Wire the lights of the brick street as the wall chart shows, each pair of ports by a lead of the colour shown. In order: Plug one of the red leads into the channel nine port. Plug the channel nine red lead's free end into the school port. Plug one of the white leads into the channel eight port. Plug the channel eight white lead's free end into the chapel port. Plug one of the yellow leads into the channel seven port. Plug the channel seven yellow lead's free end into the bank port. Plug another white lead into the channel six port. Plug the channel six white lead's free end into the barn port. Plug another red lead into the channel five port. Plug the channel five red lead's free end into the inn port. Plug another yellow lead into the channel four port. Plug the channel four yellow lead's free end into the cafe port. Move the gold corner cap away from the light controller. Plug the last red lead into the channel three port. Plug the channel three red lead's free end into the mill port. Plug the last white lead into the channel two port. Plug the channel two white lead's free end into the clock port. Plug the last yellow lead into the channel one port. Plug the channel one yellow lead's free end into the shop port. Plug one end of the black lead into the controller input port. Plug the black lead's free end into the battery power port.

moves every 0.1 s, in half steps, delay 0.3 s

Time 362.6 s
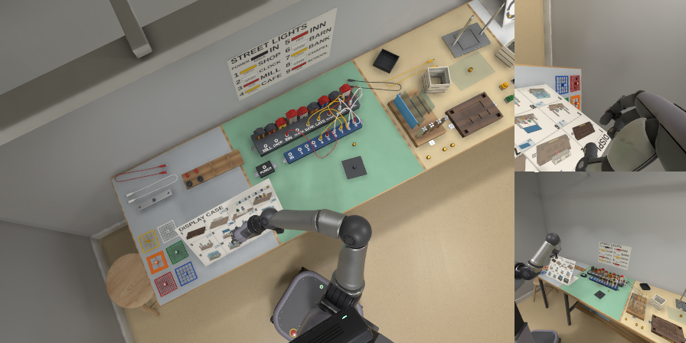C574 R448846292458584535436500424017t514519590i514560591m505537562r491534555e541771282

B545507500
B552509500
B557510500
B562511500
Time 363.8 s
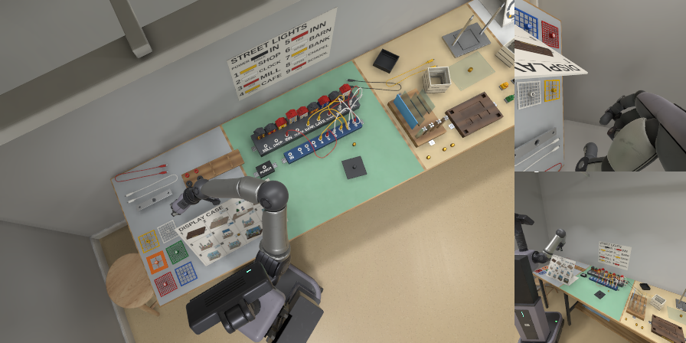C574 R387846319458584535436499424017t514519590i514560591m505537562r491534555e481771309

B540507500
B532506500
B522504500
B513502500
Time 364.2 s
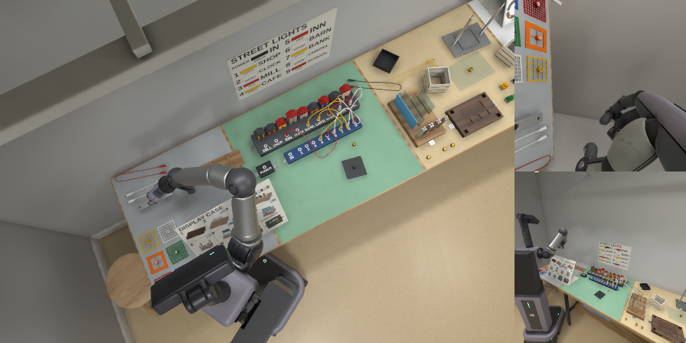C574 R367846329458584534436499424017t514519590i514560591m505537562r491534555e459771319

hold
hold
hold
hold
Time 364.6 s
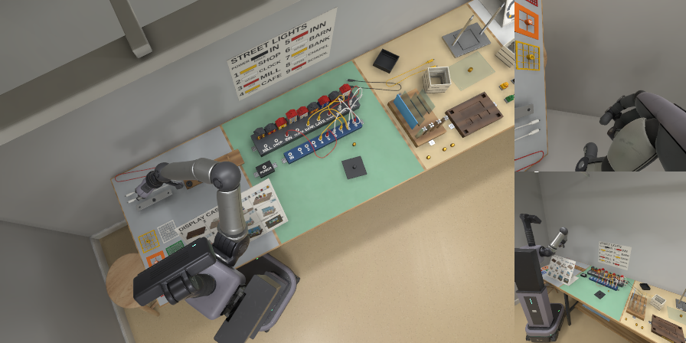C574 R355846334458584534436499424017t514519590i514560591m505537562r491534555e449771323

hold
R496506502498506498500t500503500i500497500
R498514506496514496500t500503499i500497499
R497528516490528490500t500503500i500497500
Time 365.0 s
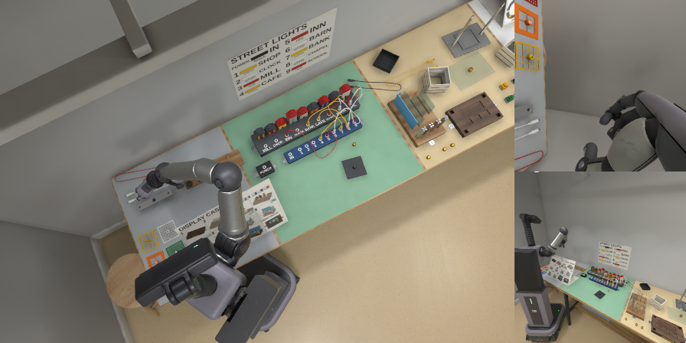C574 R355846334458584535436499424017t514519590i514560591m505537562r491534555e449771323

R493542524485542485500t500501500
R490556534481556483500t501504499i501495499m500500498r500500498
R488564537477564483500t500499500i500499500m500500501r501500500
R490568542473568485500t500503499i500496499m500500499r500500499
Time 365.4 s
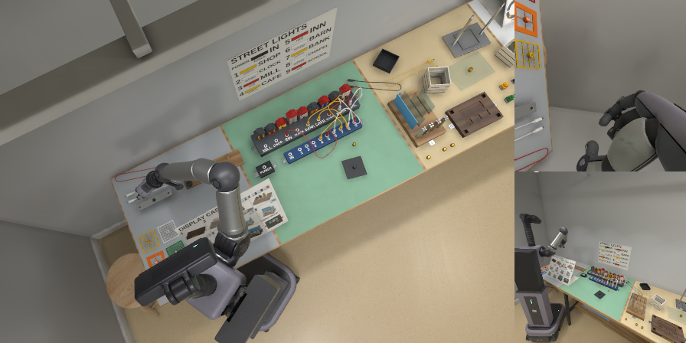C574 R355848335462586535430499428013t514522590i514557591m505537562r491534555e447770323

R490570542471570487500t500499501i500501501m500500501r500500501
R492570542470572491500t500502500i500497500
R492572542470572493500t500499501i500502501r500500501
R492572542468570497500
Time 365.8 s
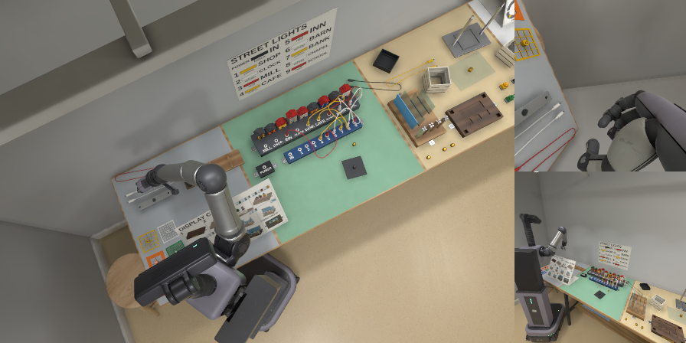C574 R354858341483593533410499455010t514523590i515555591m505537562r492534554e436770322

R492572542468570501500
R492572542472572503500
R492572542476572505500
R492572542482574505500e484564547
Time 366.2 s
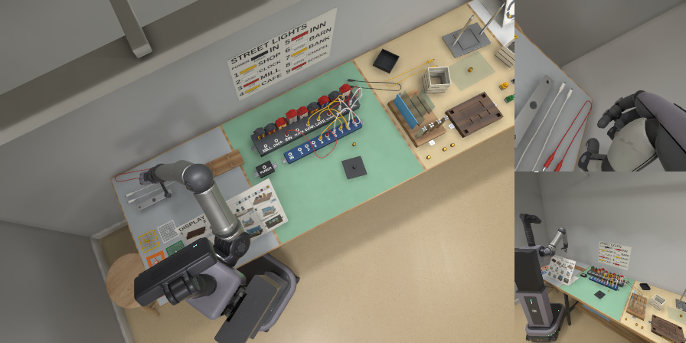C574 R353871348499598519400500495010t514524590i515555592m505537562r491534555e425775324

R492574544488574505500e490572552
R494576544494576504500e484574545
R494576544498576502500
R494576544500578502500
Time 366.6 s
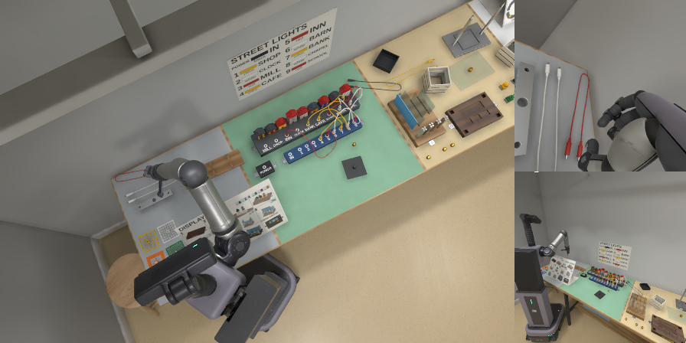C574 R352883355501600503407500536010t514523591i515556592m505537562r491534555e420783330

R492576542502576500500
R492574542502574500500
R492570540502570500500
R492560534502562500500
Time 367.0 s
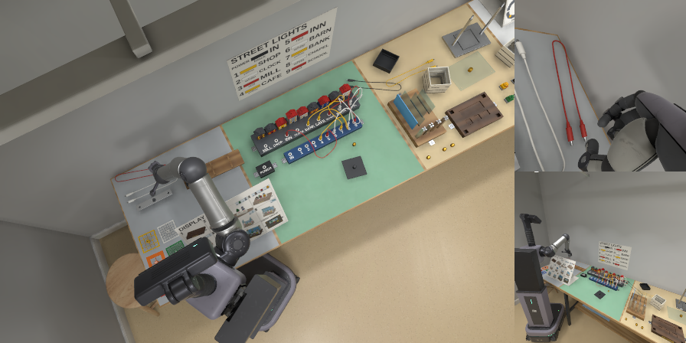C574 R350896362500600499430501572010t514523591i515556592m505537562r491534555e415795335

R495550526502552500500
R497536516502538500500
R498522510502524500500
R500510504
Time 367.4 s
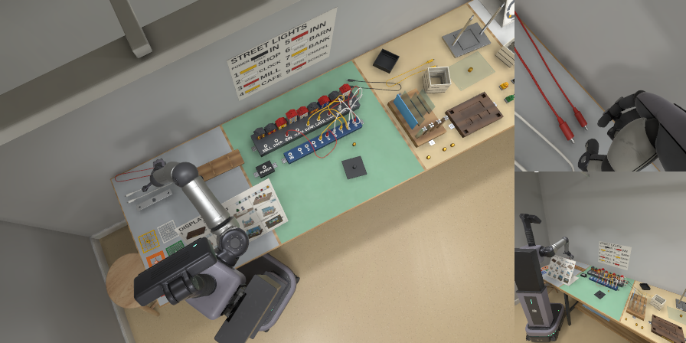C574 R349907368500600499461501592010t514523591i515556592m505537562r491534555e406807335

hold
R500500498500502500500
hold
hold
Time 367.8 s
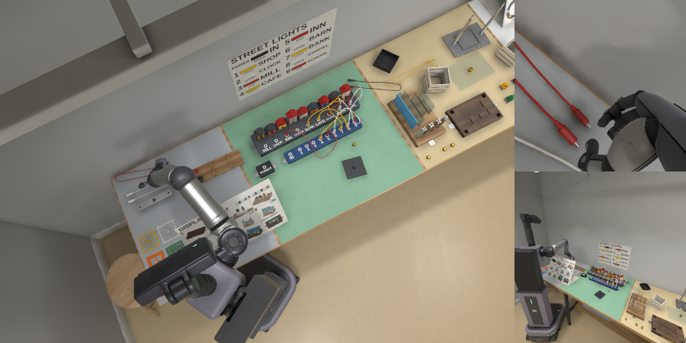C574 R348913372500600500482500598010t514523591i515556592m505537562r491534555e402813333

hold
R496506496
R492516496
R484530493
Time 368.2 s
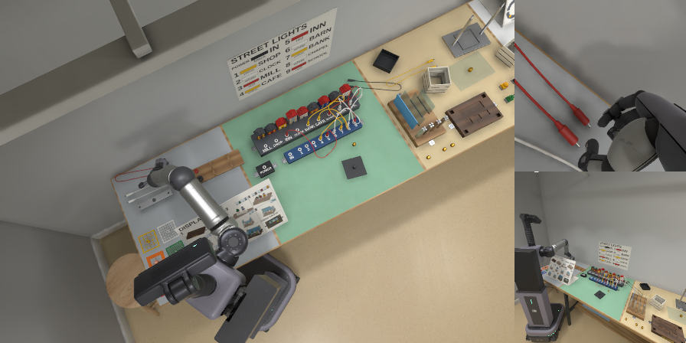C574 R348913372500600500483500598010t514523591i515556592m505537562r491534555e402814333

R480542491500498502500
R480546491
R486542493
R494530496
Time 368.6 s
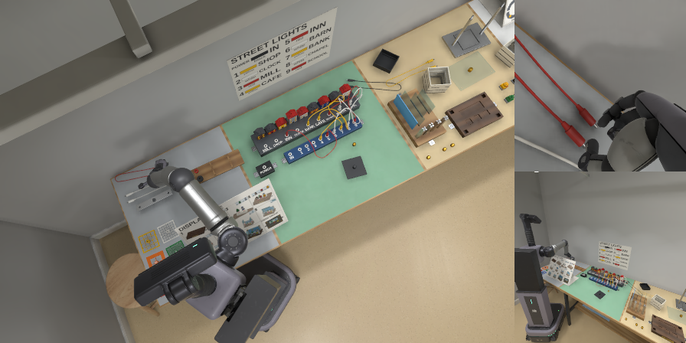C574 R347916371500600500483500598010t514523591i515556592m505537562r491534555e400816333

R498520498
Rt500504500i500496500
R500514498t500505500
Ri500495500
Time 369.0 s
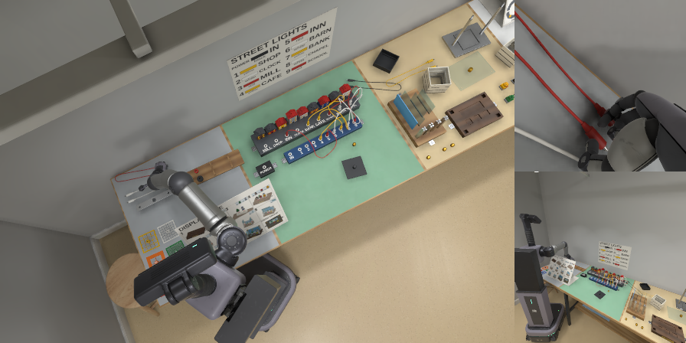C574 R344922371500600500482500598010t514523591i515555591m505537562r491534555e398823331

Ri500496501
Ri500496501
Ri500496501
Rt501501498i501497498
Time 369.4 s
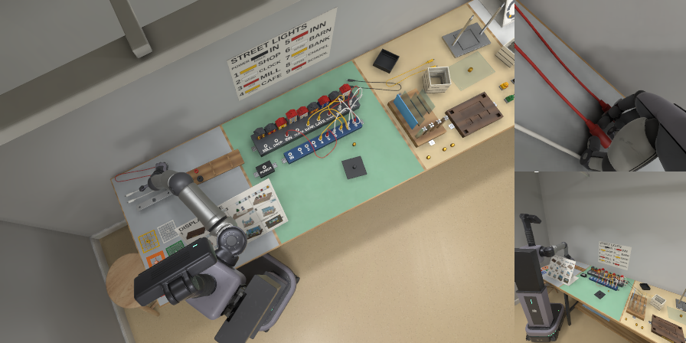C574 R344924371499600500482500598005t514527590i515552591m505537562r491534555e398825331

R502502496t501510494i502490494m500500498r500500498
Rt503517489i504484488m500500497
Rt503518489i504483489r500500497
Rt503519489i504482489m500500497
